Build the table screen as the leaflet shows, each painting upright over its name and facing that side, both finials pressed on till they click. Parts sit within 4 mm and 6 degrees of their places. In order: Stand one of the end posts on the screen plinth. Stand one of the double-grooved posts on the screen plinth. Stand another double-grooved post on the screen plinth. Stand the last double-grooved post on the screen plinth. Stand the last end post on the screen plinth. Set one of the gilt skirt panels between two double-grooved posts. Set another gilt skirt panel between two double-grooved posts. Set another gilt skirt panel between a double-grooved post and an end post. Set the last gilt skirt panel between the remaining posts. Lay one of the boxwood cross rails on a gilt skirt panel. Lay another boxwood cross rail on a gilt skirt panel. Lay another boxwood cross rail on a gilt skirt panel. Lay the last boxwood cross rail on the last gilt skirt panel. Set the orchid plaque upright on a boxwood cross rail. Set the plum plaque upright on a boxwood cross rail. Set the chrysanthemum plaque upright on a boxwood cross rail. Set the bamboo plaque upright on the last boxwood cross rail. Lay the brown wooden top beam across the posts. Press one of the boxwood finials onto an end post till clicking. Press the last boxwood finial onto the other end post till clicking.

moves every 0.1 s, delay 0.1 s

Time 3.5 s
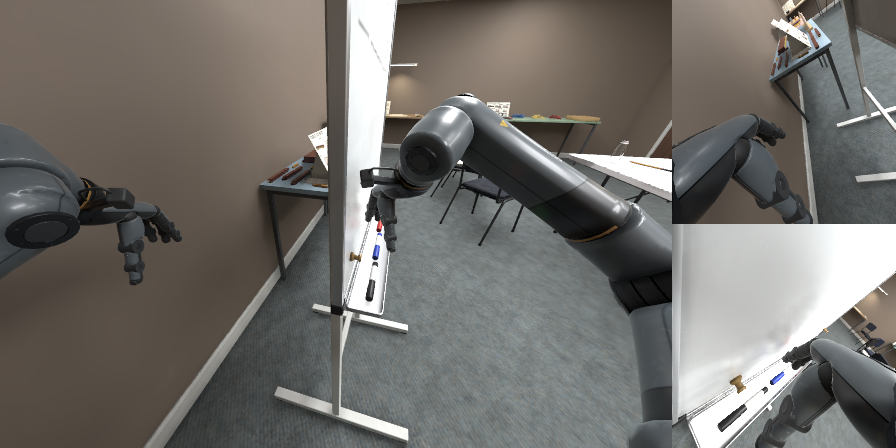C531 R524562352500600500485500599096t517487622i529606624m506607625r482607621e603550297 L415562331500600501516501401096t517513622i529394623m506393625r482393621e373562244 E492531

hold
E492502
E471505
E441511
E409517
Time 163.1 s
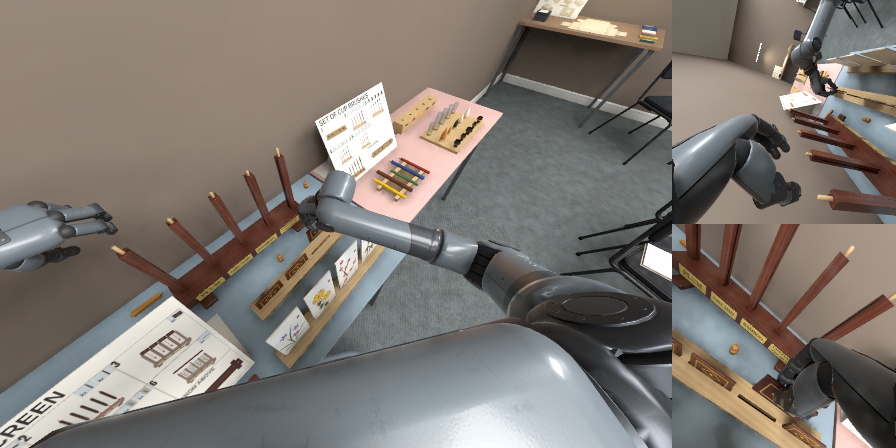C555 R483640348510599493422513561000t516538623i524553625m506553624r487542557e576598297 L395578299478582552428523434044t516484623i526423625m506423625r487459567e392564176 E488555

R500490500
R500497500
hold
hold
B500500504
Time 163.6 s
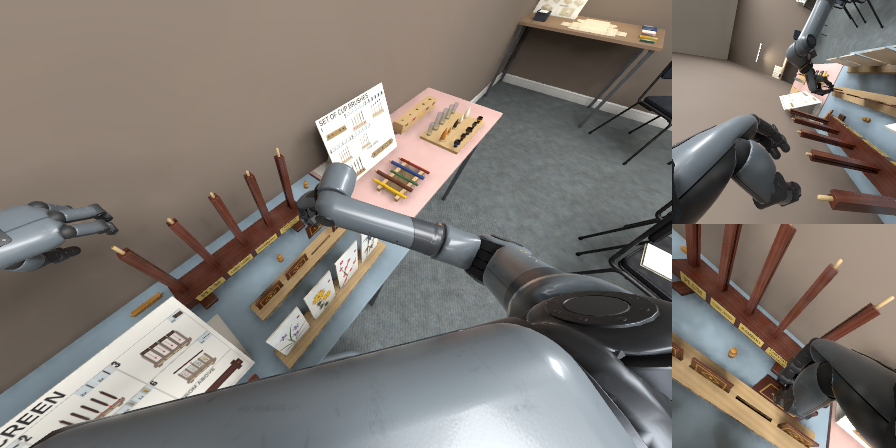C555 R483637348511599493422513561000t516538623i524553625m506553624r487542557e577597298 L395578299478582552428523434044t516484623i526423625m506423625r487459567e392564176 E488555

B500500517
B500500535
R498499499 L498500498 B500500552
B500500561
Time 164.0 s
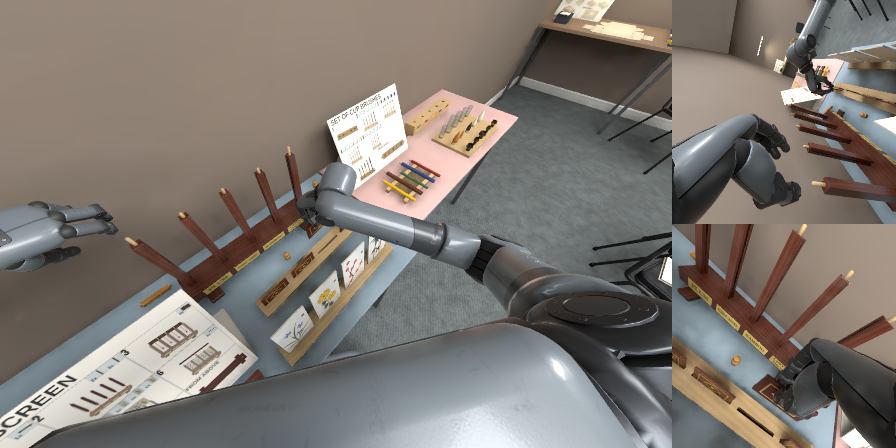C555 R482638348510599492422513561000t516538623i524553625m506553624r487542557e576597298 L395578298478582552428522434044t516484623i526423625m506423625r487459567e392564175 E488555

B500500564
R500500500 B500500560
B500500552
B500500538
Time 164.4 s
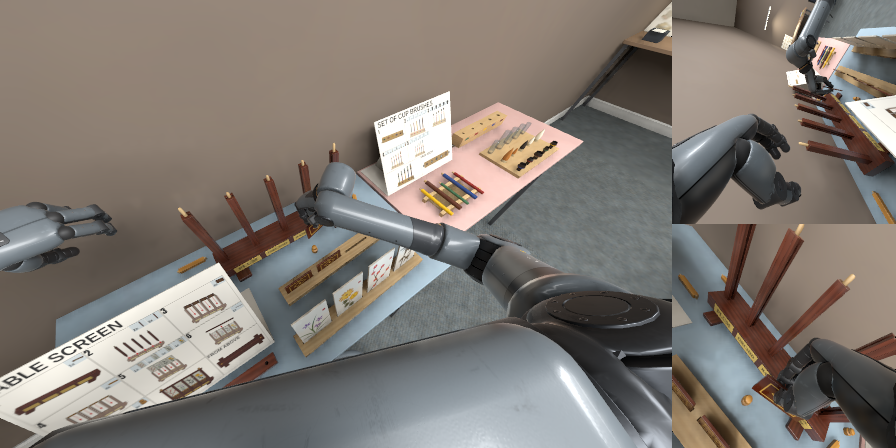C555 R482637349511599493422513561000t516538623i524553625m506553624r487542557e577597299 L395578298478582552428523434044t516484623i526423625m506423625r487459567e393564176 E488555

B500500520
R501500500 L501500501
R502500501 L502500502
hold
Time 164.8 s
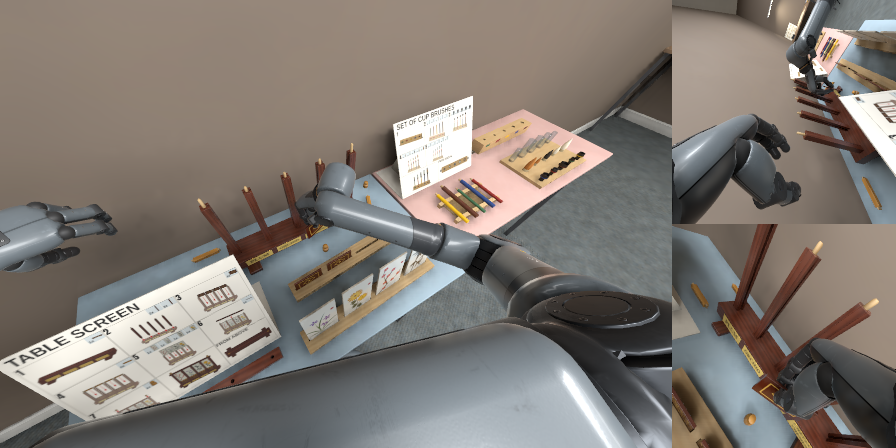C555 R483637349511599493422513561000t516538623i524553625m506553624r487542557e577597299 L395578299478582552429523434044t516484623i526423625m506423625r487459567e392564176 E488555

R501500500
hold
hold
hold
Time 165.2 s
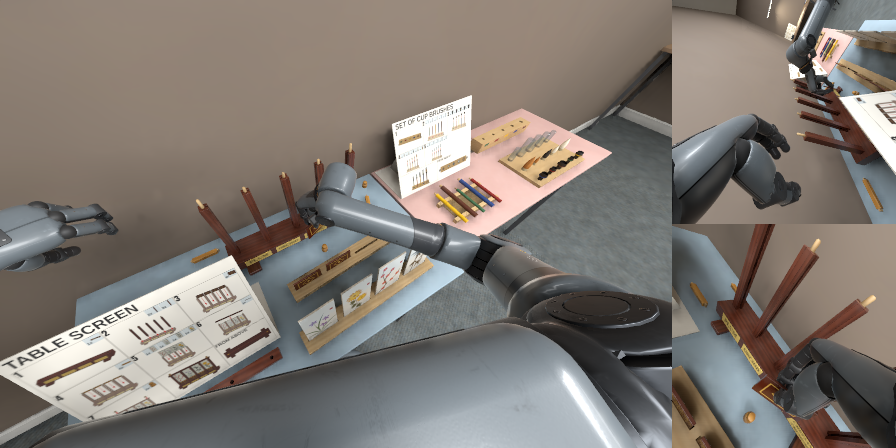C555 R483637349511599493422513561000t516538623i524553625m506553624r487542557e577597299 L395578299478582552429523434044t516484623i526423625m506423625r487459567e392564176 E488555

hold
R500494501500501500500
R500485503501502501500t506531484r500501499
R499474505501503501500
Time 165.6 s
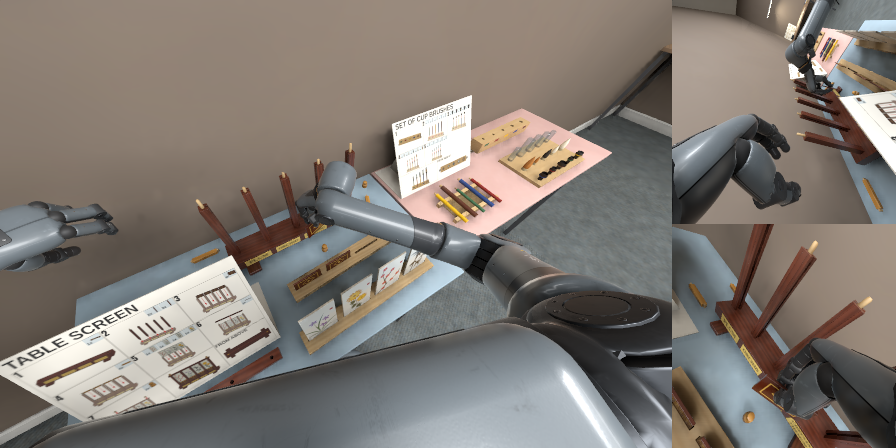C555 R483636349510599493423513562000t516538623i524553625m506553624r487542557e576597299 L395578299478582552428523434044t516484623i526423625m506423625r487459567e392564176 E488555

R499466508501504501500
R497459510502506502500
R496455512503508502500
R495454514503509502500
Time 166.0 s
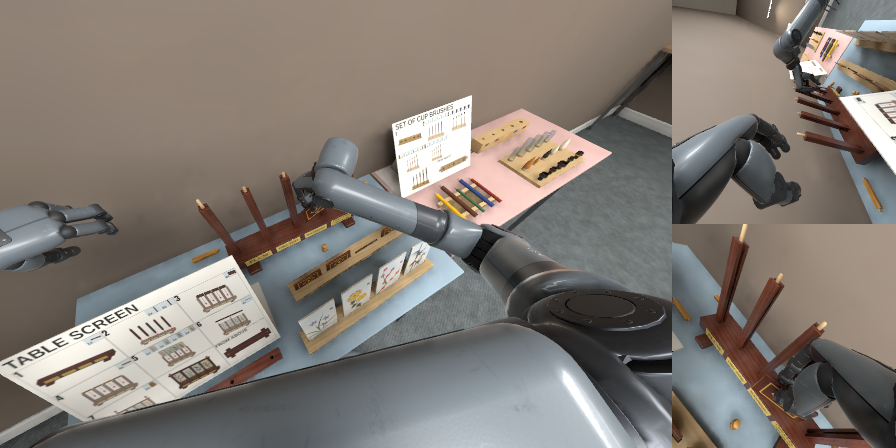C555 R482620353507600495428509568000t517538623i524554625m506553624r486543556e575594302 L395578299478582552428523434044t516484623i526423625m506423625r487459567e392564176 E488555

R494456516503510503500
R492458519504511503500
R491459521504511503500
R489463522503509502500
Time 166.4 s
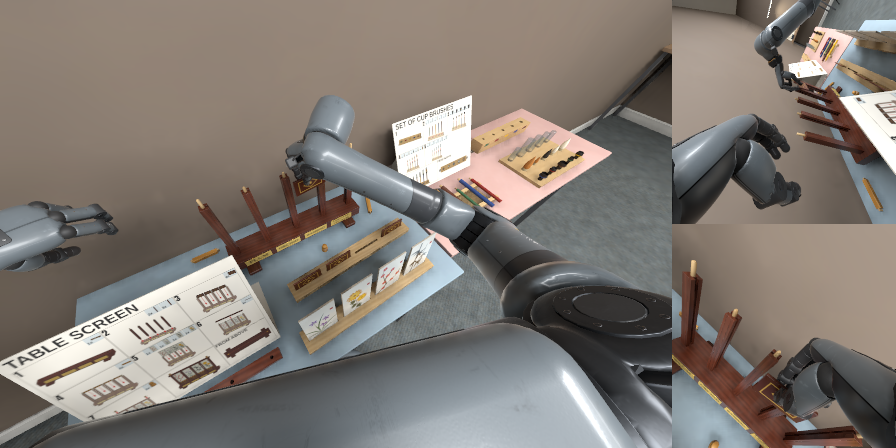C555 R478598362502600500441501581000t517538623i524554625m506553624r486543556e567587311 L395578299478582552429523434044t516484623i526423625m506423625r487459567e392564176 E488555

R488469521503507502500
R489481518502505501500
R491492513501504501500
R494500507501502501500
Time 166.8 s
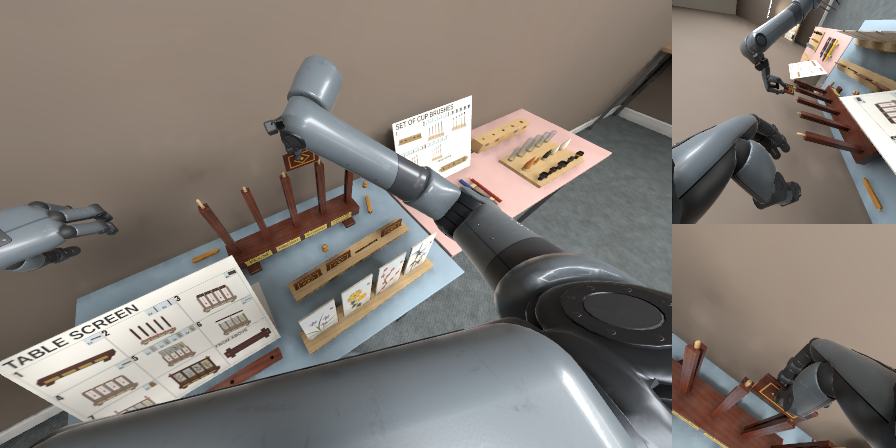C555 R473589370500600502448498586000t517538623i524554625m506553624r486543556e560582316 L395578299478582552429523434044t516484623i526423625m506423625r487459567e392564176 E488555

R497504502
hold
Rt506531485i498479491
hold
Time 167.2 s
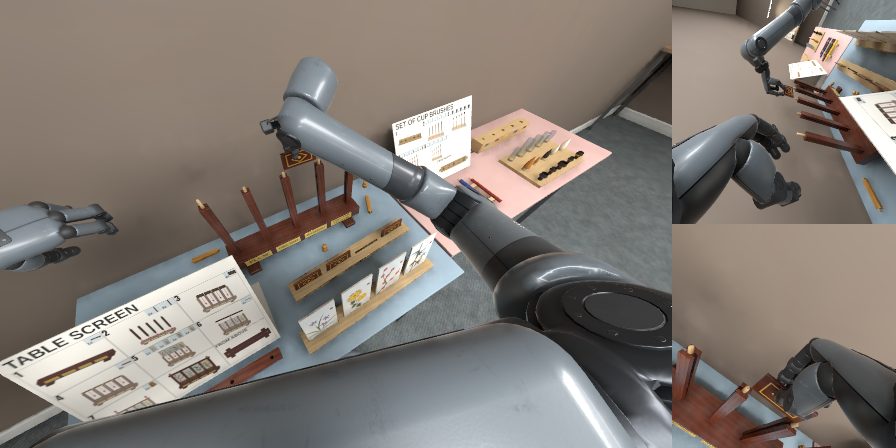C555 R472590371499600503448497586000t517538623i524554625m506553624r486543556e559582316 L395578299478582552428523434044t516484623i526423625m506423625r487459567e392564176 E488555

hold
hold
R501500500501499500500
R502500499502497501500
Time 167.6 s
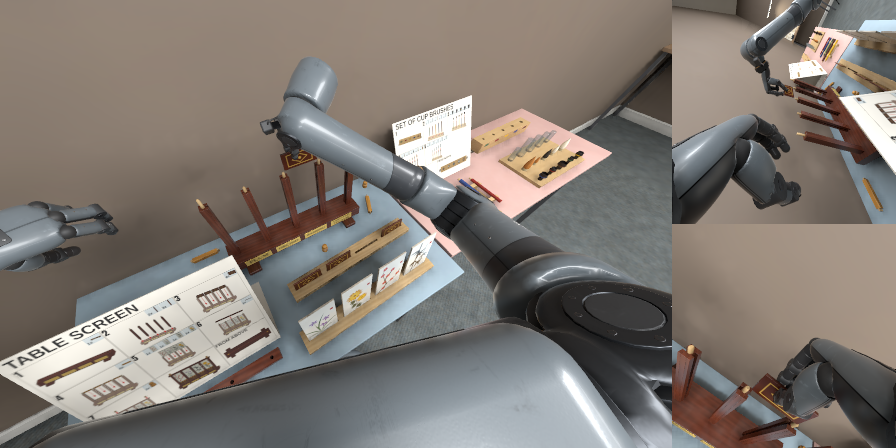C555 R472590371499600504448497585000t517538623i524553625m506553624r486543556e559582315 L395578299478582552428523434044t516484623i526423625m506423625r487459567e392564176 E488555

R502501499503497501500
R501503499502499499500i498480489m500486492
R499505499502500497500
R498506499502500497500
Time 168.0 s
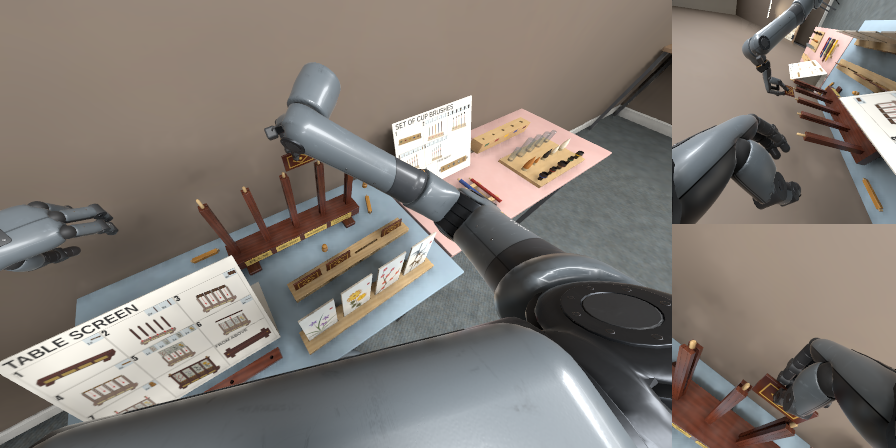C555 R472591371501600507446494584000t517538623i524553625m506553624r486543556e560583315 L395578299478582552428523434044t516484623i526423625m506423625r487459567e392564176 E488555

R498506499502500497500
R499505500
R501504500500500499500
R501505500
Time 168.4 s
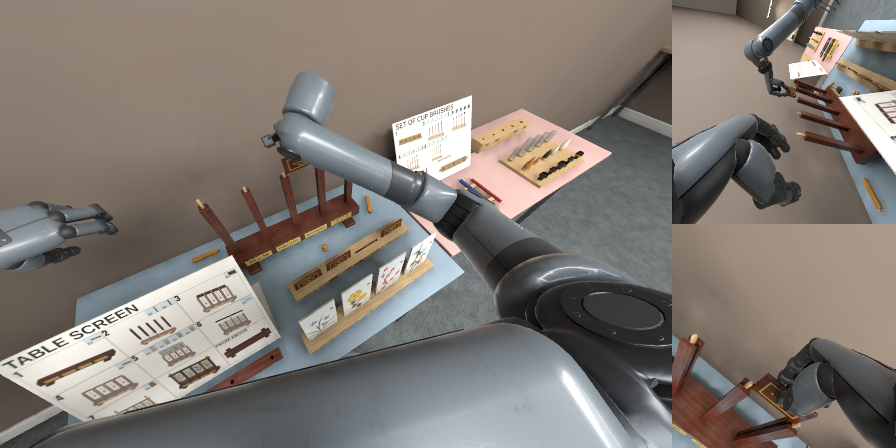C555 R472593371503600509446494584000t517538623i524553625m506553624r486543556e560583315 L395578299478582552428523434044t516484623i526423625m506423625r487459567e392564176 E488555

R501505500
R499504499
R497504498
R498504499
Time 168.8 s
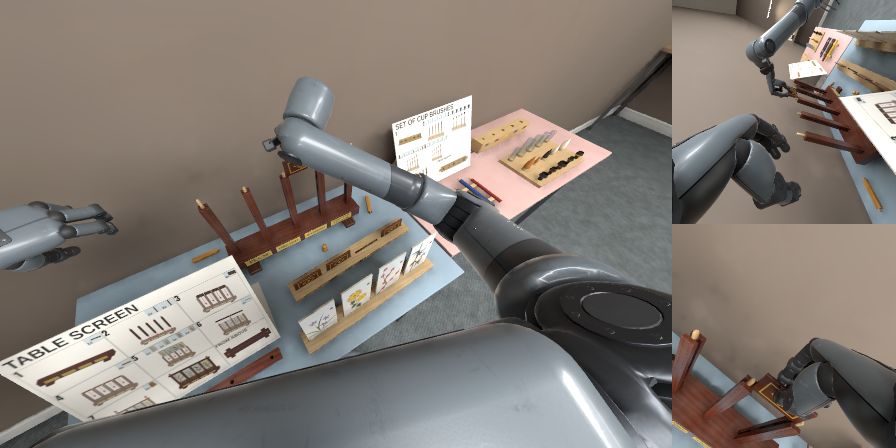C555 R472596370504600509445495584000t517538623i524553625m506553624r486543556e560584314 L395578299478582552428523434044t516484623i526423625m506423625r487459567e392564176 E488555

R500504500500500501500
R501505500500500502500
R502505501499500502500
R502503501
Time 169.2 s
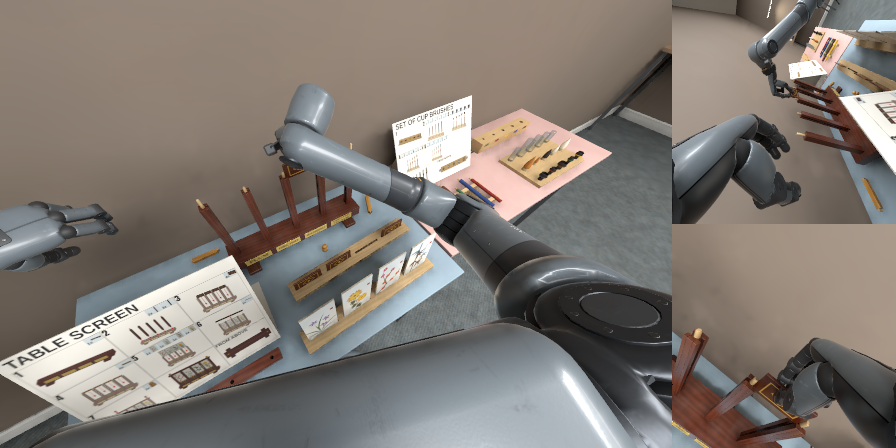C555 R472598370502600508446494584000t517538623i524553625m506553624r486543556e561585313 L395578299478582552428523434044t516484623i526423625m506423625r487459567e392564176 E488555

R501501500499500501500
hold
hold
R500503500500500501500
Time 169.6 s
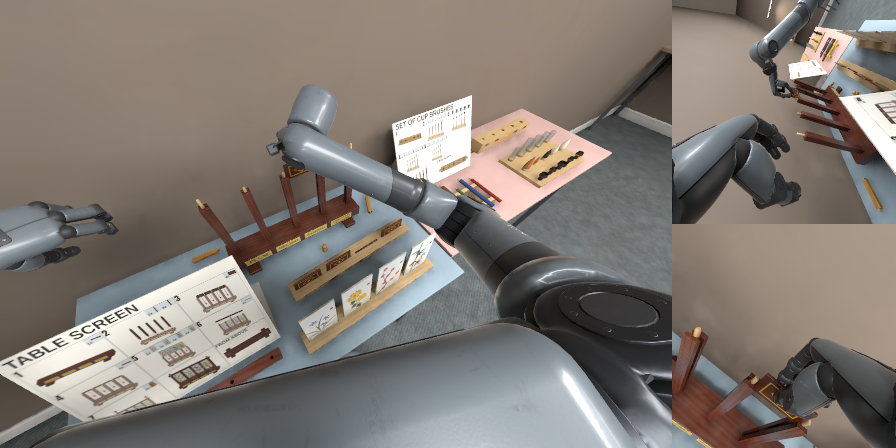C555 R472598370501600507446494584000t517538623i524553625m506553624r486543556e562586313 L395578299478582552428523434044t516484623i526423625m506423625r487459567e392564176 E488555

R501508501500499502500
R502518501499499502500e507505495
R502528501499500502500
R501537500499500502500
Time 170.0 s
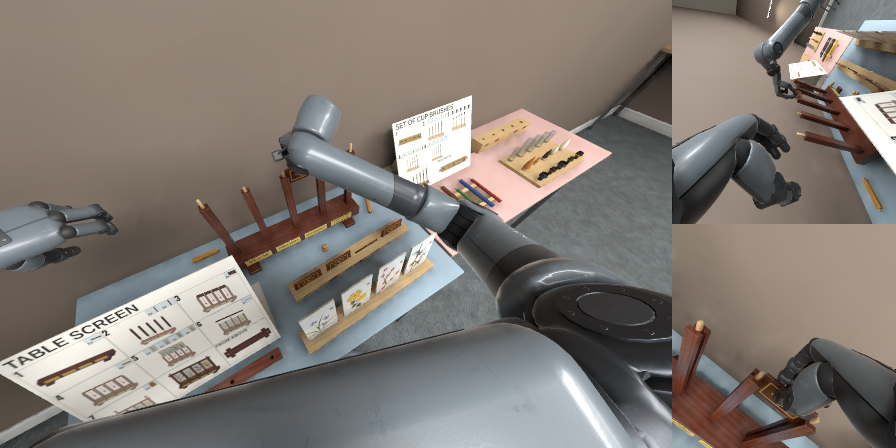C555 R472604371499600506445494583000t517538623i524553625m506553624r486543556e563587312 L395578299478582552428523434044t516484623i526423625m506423625r487459567e392564176 E488555

R500544500
R500547500
R500548500
R500548499
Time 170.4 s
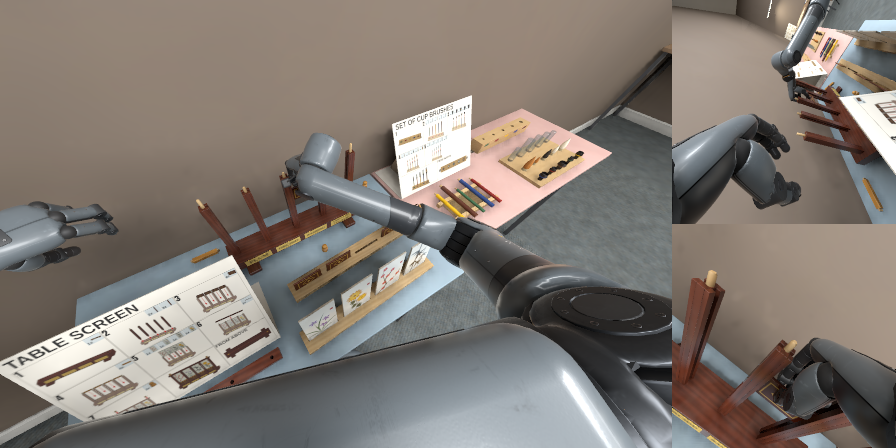C555 R472624371497600506445494583000t517538623i524553625m506553624r486543556e565594306 L395578299478582552429523434044t516484623i526423625m506423625r487459567e392564176 E488555

R500548499
R501546500e499510491
R500542500
R500533500
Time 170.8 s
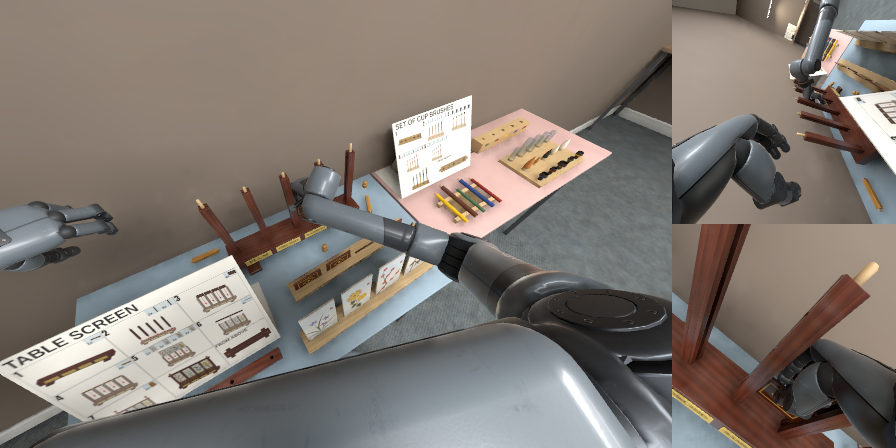C555 R472647370498600506445494583000t517538623i524553625m506553624r486543556e564600300 L395578299478582552429523434044t516484623i526423625m506423625r487459567e392564176 E488555

R500523500t503524489i499484493m500489494
R500513500t501508497i500495498m500496498
R500506500t500499500i500501500m500501500
Rt500499500i500501500m500501500
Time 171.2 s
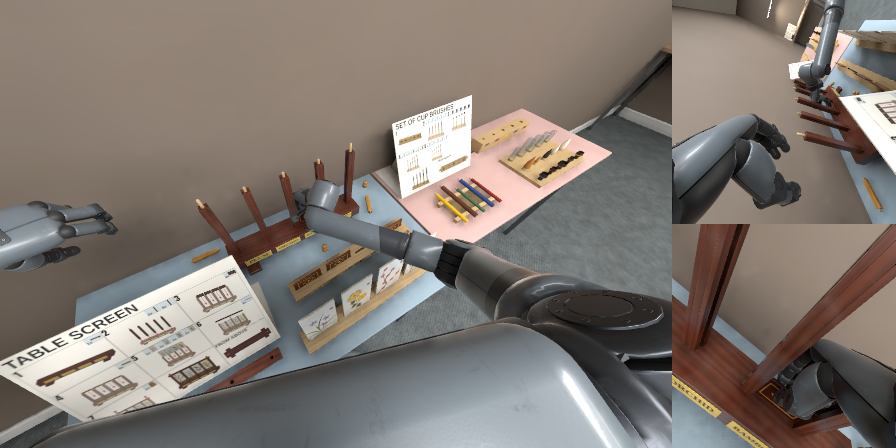C555 R472654370497600506445494583001t517537623i524554625m506554625r486543556e563602299 L395578299478582552428523434044t516484623i526423625m506423625r487459567e392564176 E488555

Rt500499500i500502500m500502500
Rt500498500i500502500m500502500
Rt500495500i501508500m500507500r500499502
Rt500492500i501509500m500509500r500499505
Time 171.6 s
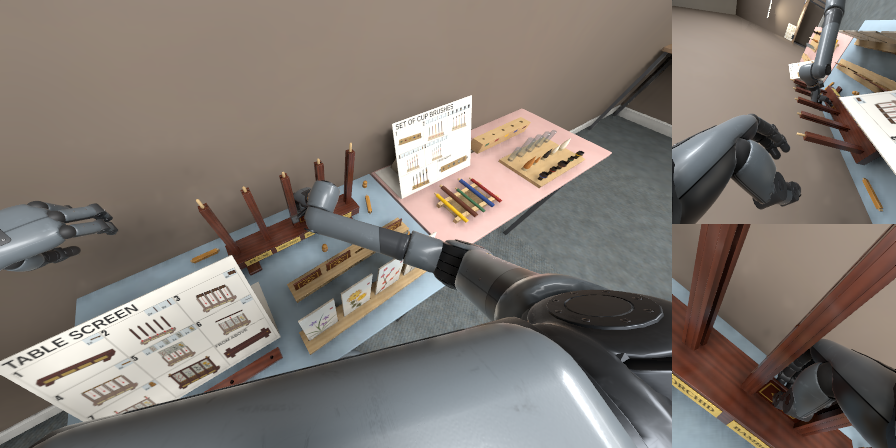C555 R472654370497600506445494583007t517534623i524558625m506557625r486543556e563602299 L395578299478582552428523434044t516484623i526423625m506423625r487459567e392564176 E488555

Rt500495501r500499505
Ri500503500r500499505
Rr500499505
R500497500r500499505
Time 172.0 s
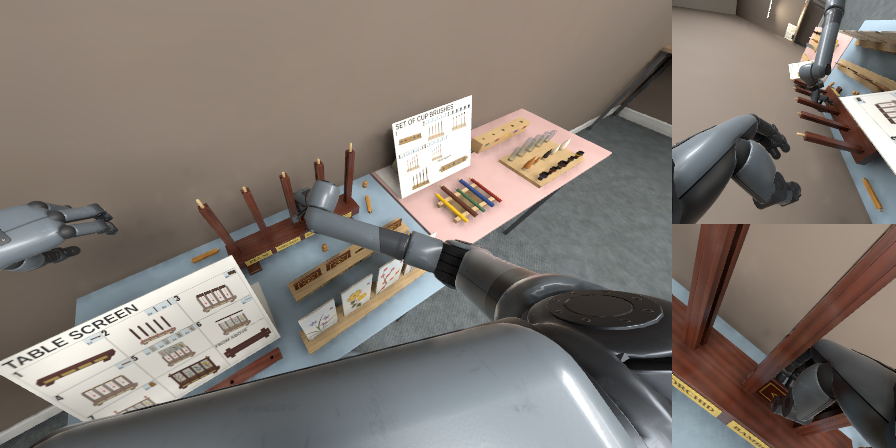C555 R473654370497600506445494583019t517529624i525565625m506564625r487541563e563602299 L395578299478582552428523434044t516484623i526423625m506423625r487459567e392564176 E488555

R500492500
R502486496
R506482489t500501500i500499500m500499500
R512482480t500496500i500504500m500504500
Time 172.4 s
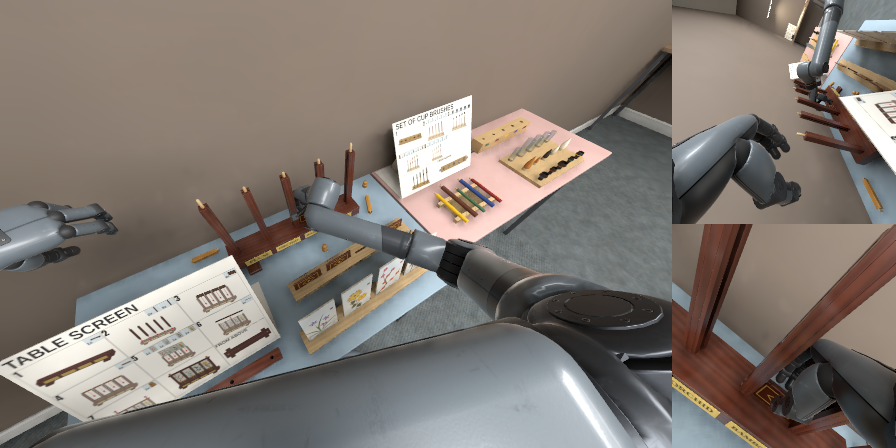C555 R473649369497600506445494583019t517529624i525565625m506564625r487541566e564601299 L395578299478582552428523434044t516484623i526423625m506423625r487459567e392564176 E488555

R517484470
R517490462
R515497457499500499500e524505480
R508505454498500499500e517506480
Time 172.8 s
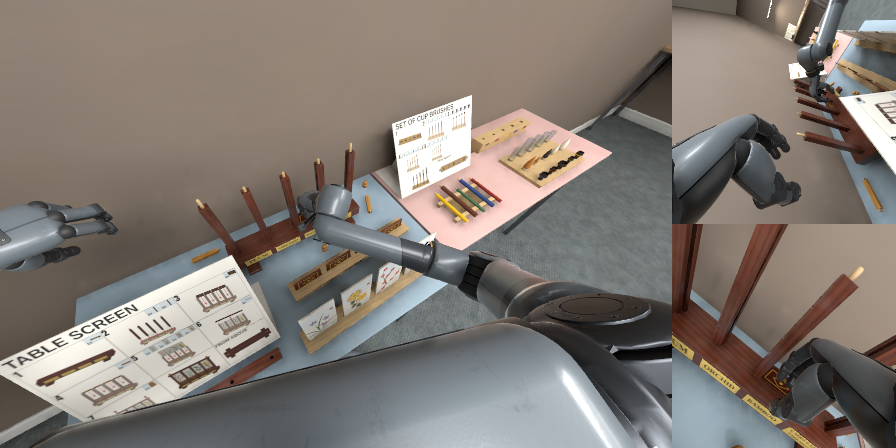C555 R481644353497600506445494583027t517525624i525569625m506568625r487541566e576604291 L395578299478582552428523434044t516484623i526423625m506423625r487459567e392564176 E488555

R499511452498500499500
R493514452497500498500
R490515452496499497500
R488515455494499496500
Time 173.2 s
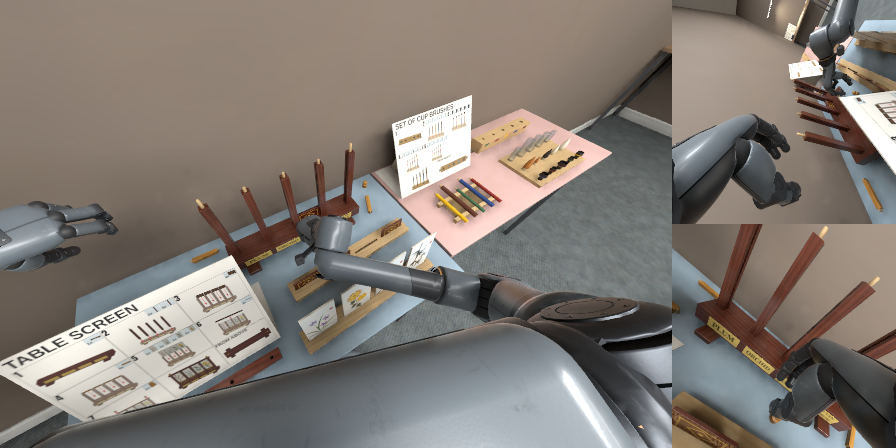C555 R479648334499600503445497583027t517525624i525569625m506568625r487541566e578607283 L395578299478582552428523434044t516484623i526423625m506423625r487459567e392564176 E488555

R487513461492500495500
R488511469492500495500
R491508480493499496500
R494504490495499497500
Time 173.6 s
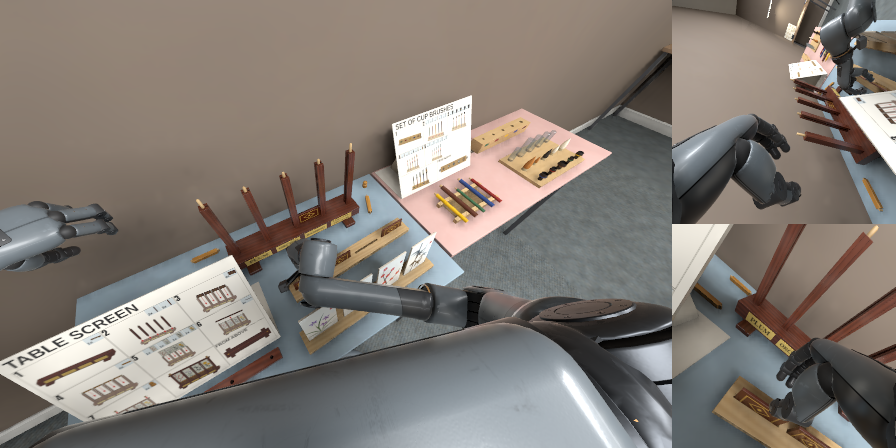C555 R474654317507599491444511582027t517525624i525569625m506568625r487541566e572612278 L395578299478582552429523434044t516484623i526423625m506423625r487459567e392564176 E488555

R498501497
R500500499
hold
hold
R500502499
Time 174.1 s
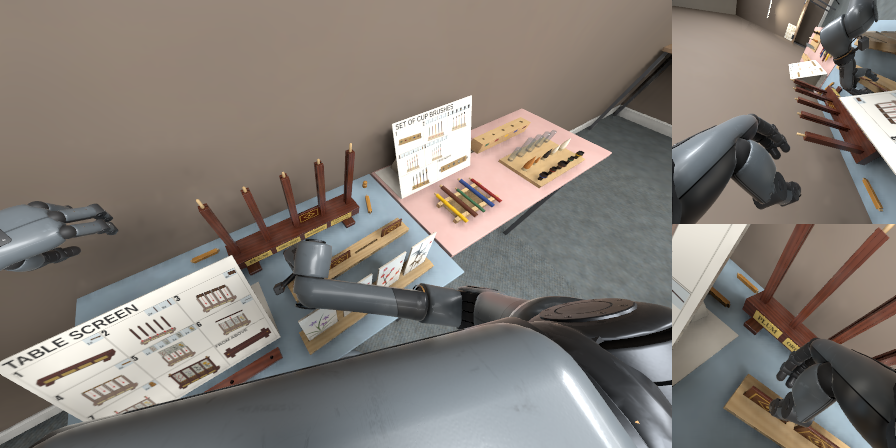C555 R474654316508599489444513582027t517525624i525569625m506568625r487541566e570612279 L395578299478582552428523434044t516484623i526423625m506423625r487459567e392564176 E488555

R501507499e502499501
R501513498
R502518497t500503500i500498500m500499500
R502520497t500508500i499493500m500495500
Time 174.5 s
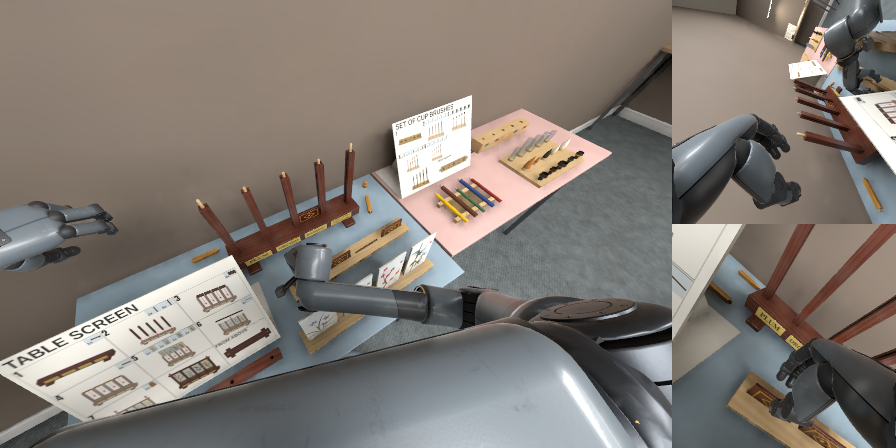C555 R474659315508599489444514582027t517525624i525568625m506568625r487541566e571612278 L395578299478582552429523434044t516484623i526423625m506423625r487459567e392564176 E488555

R501518498
R501513498t500507500i499493500m500495500
R501509499t500506500i499493500m500495500
R500505500t500506500i499493500m500495500
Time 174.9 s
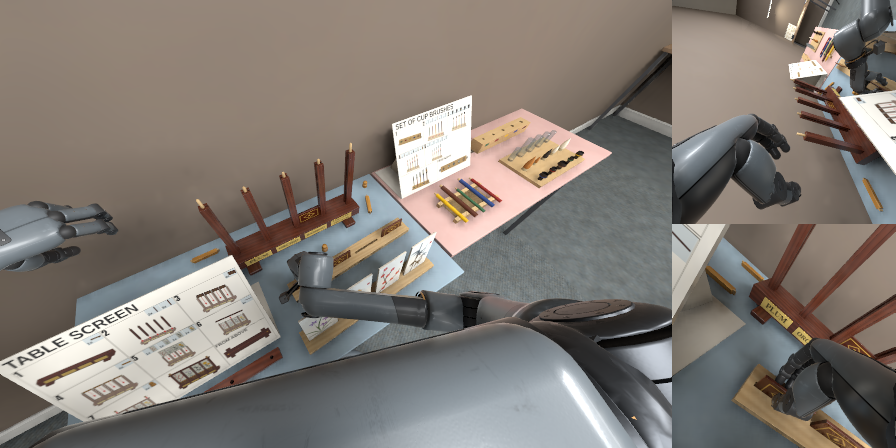C555 R475666314508599489444513582011t517534624i525560625m506562625r487541566e572613276 L395578299478582552429523434044t516484623i526423625m506423625r487459567e392564176 E488555

Rt500506499i499492499m500494499
Rt500506499i499494499m500494500
Rt500501499i500497499m500495500
Ri500498499m500495500
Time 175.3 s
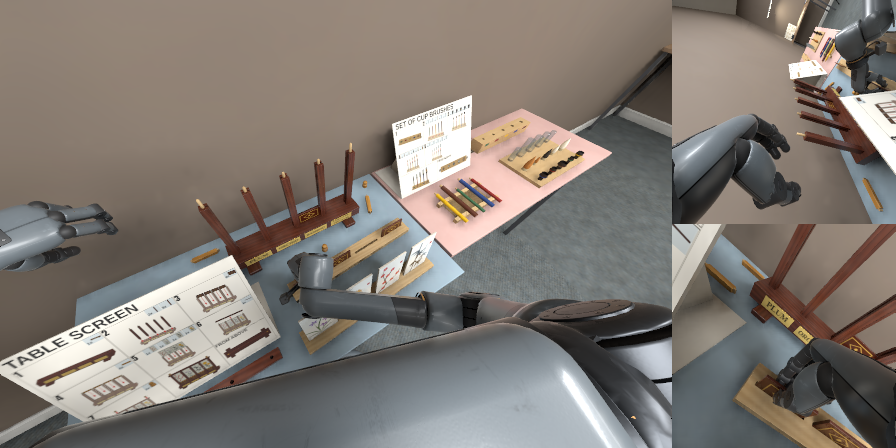C555 R474666314508599489444513582002t517537624i524555625m506556625r487541566e572613276 L395578299478582552428523434044t516484623i526423625m506423625r487459567e392564176 E488555

Rt501510497i499493498m500497498
Rt503524491i499488495m500493495r500500498
Rt505535483i499482492m500488492r500500497
Rt505535482i498481491m500486492
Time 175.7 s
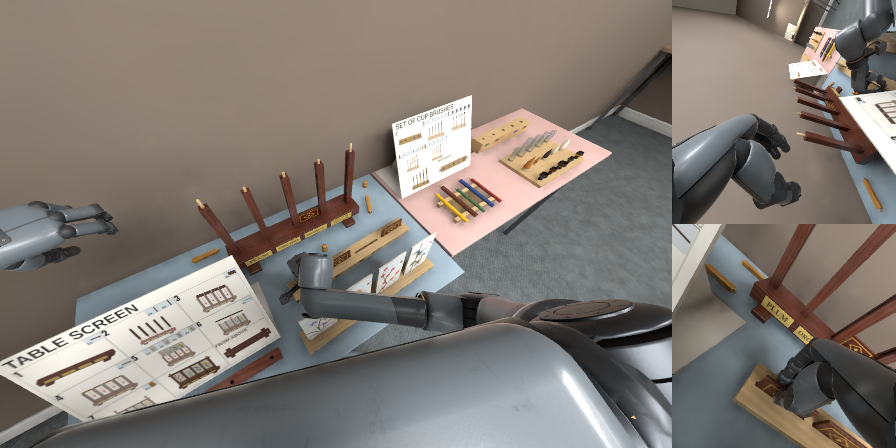C555 R474666314508599489444513582000t516539623i524554625m506555624r487541565e572613276 L395578299478582552428523434044t516484623i526423625m506423625r487459567e392564176 E488555

Rr500500497
R501498500m500486492r500500497
R500495500t506533483i498480491
R500489501r500500497
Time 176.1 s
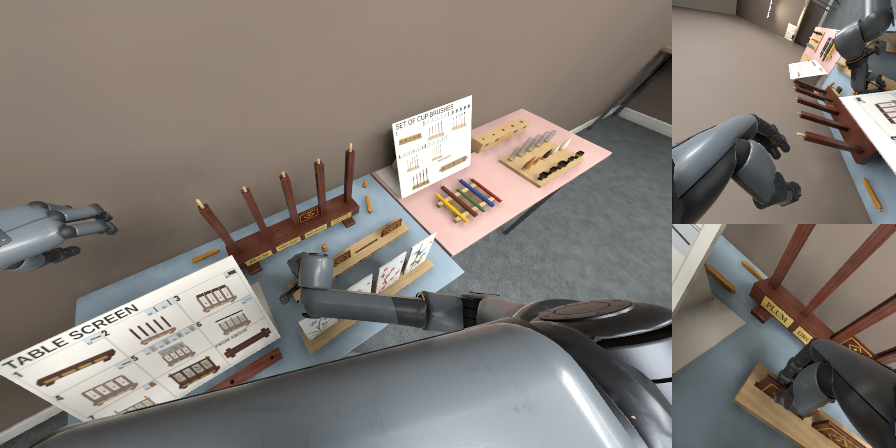C555 R475665314508599489444513582000t516539623i524554625m506555624r487541561e572613276 L395578299478582552428523434044t516484623i526423625m506423625r487459567e392564176 E488555

R499481501
R499473501
R499465501r500501498e498496510
R499460501e497496512
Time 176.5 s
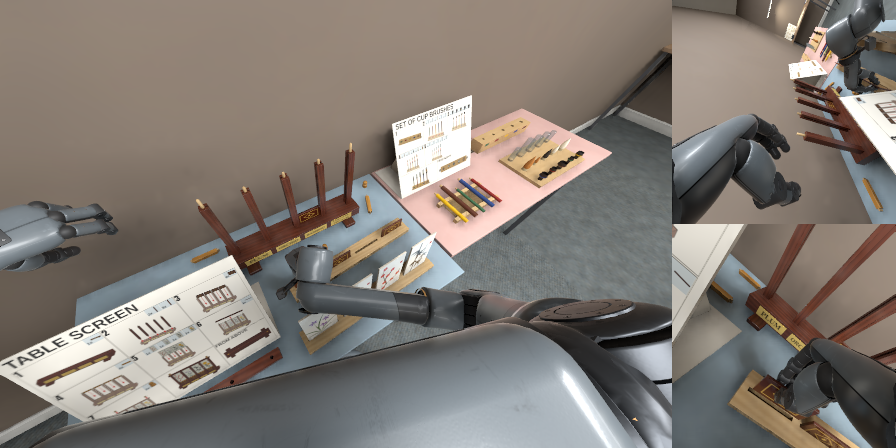C555 R474654315508599489444513582000t516539623i524554625m506555624r487541559e571612279 L395578299478582552428523434044t516484623i526423625m506423625r487459567e392564176 E488555

R500458500e495497510
R500464500r500501499e494497508
R500475500e494498507
R500486500
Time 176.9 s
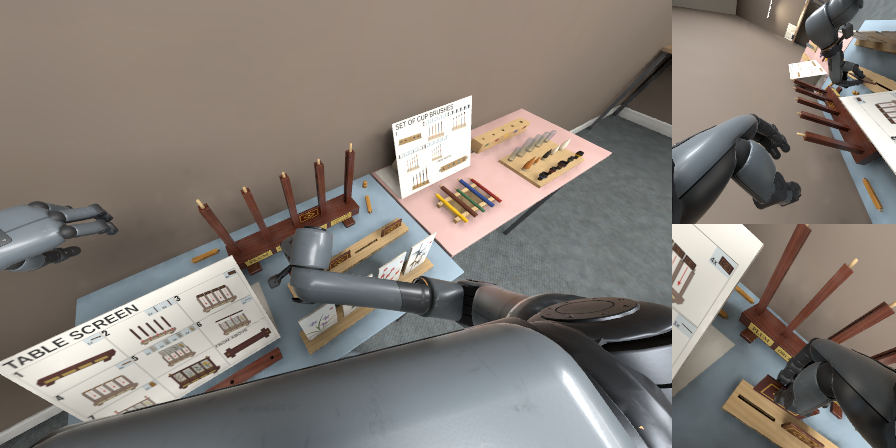C555 R474639315508599489444513582000t516539623i524554625m506555624r486542557e569611282 L395578299478582552428523434044t516484623i526423625m506423625r487459567e392564176 E488555

hold
hold
R500500500
hold
R499499501
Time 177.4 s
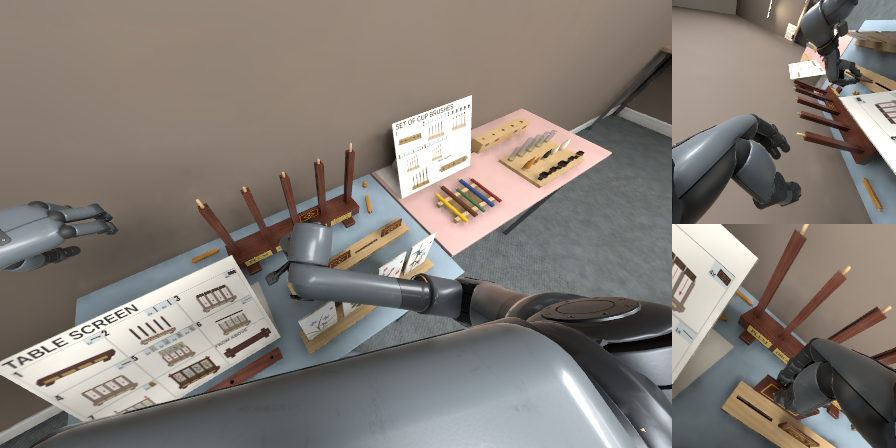C555 R474637315508599489444513582000t516539623i524554625m506555624r486542557e569611283 L395578299478582552428523434044t516484623i526423625m506423625r487459567e392564176 E488555

R498495504500500501500
R496489509500501502500
R492481517501501504500
R489474523501501504500
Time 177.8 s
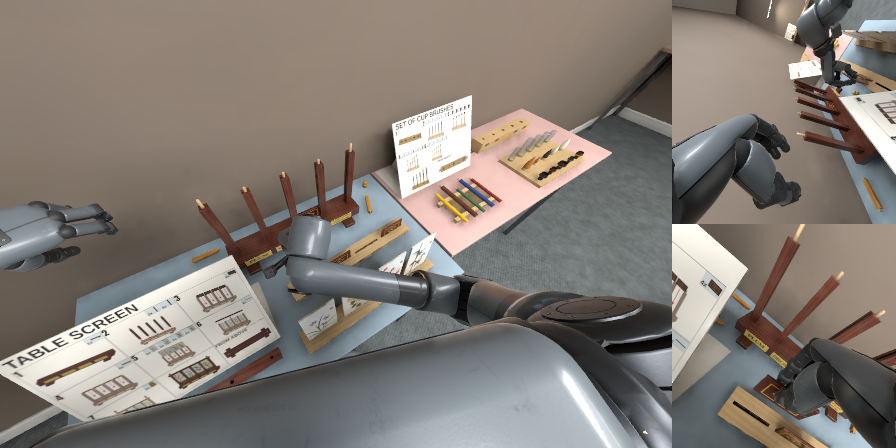C555 R472632319504599490445511583000t516539623i524554625m506555624r486542557e567610285 L395578299478582552428523434044t516484623i526423625m506423625r487459567e392564176 E488555

R487469528501502504500
R487467531501502503500
R486466531502501502500
R485465530503501502500
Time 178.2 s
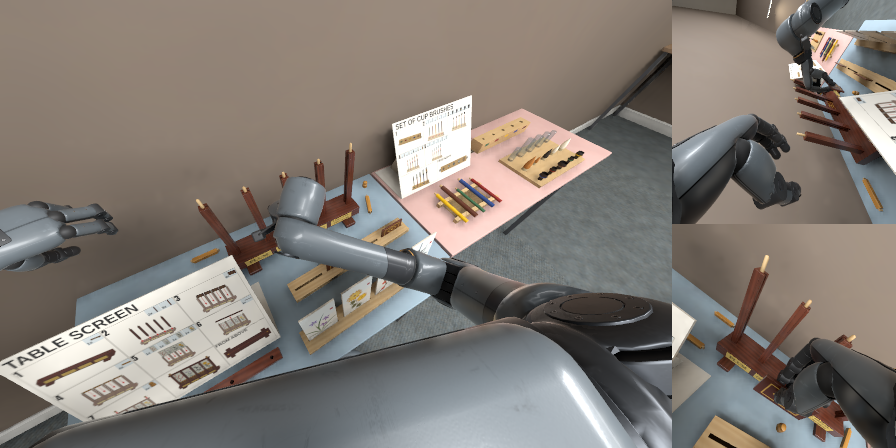C555 R466618333500600491446507584000t516539623i524554625m506555624r486542557e558606294 L395578299478582552429523434044t516484623i526423625m506423625r487459567e392564176 E488555

R484465528503502502500
R482464527502502502500
R481464525502501502500e477478523
R480464524503501501500
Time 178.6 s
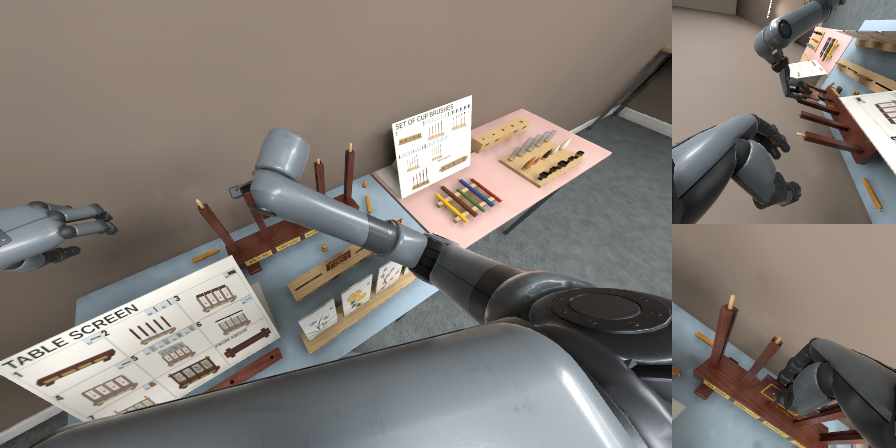C555 R458602345497600494448503585000t516539623i524554625m506555624r486542557e547598304 L395578299478582552429523434044t516484623i526423625m506423625r487459567e392564176 E488555

R481466523504502501500e483470524
R483470522504502500500e488468523
R488480518503501500500e490477515
R492490513503500500500
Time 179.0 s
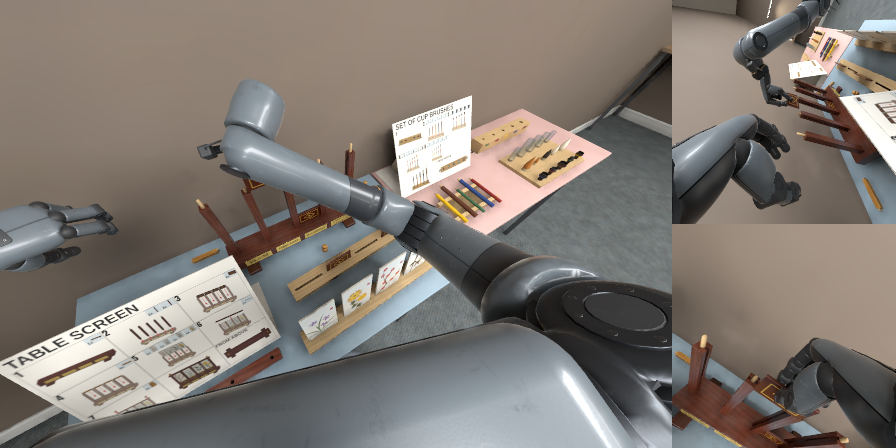C555 R450590355497600499450499587000t516539623i524554625m506555624r486542557e540586313 L395578299478582552429523434044t516484623i526423625m506423625r487459567e392564176 E488555

R496498507
R498503503501500500500
hold
hold
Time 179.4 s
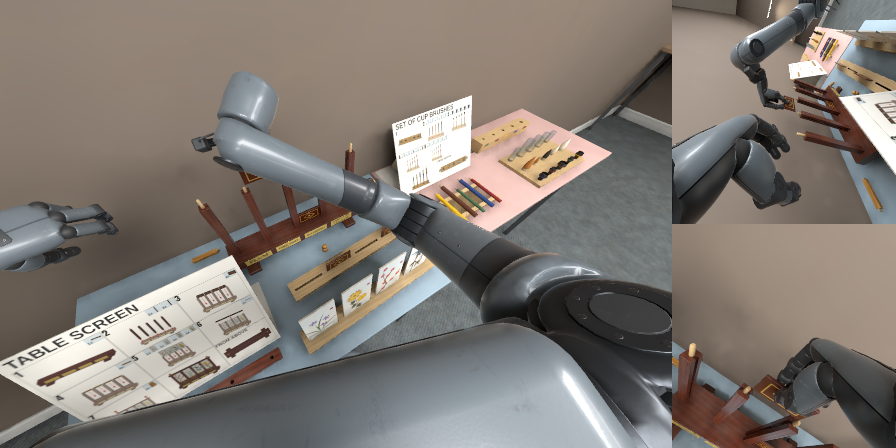C555 R449590357497600501450498586000t516539623i524554625m506555624r486542557e539585313 L395578299478582552429523434044t516484623i526423625m506423625r487459567e392564176 E488555

hold
R501501499
R500503499501501499500
R500505499502501497500t507533483i498479490
R499505499502500497500
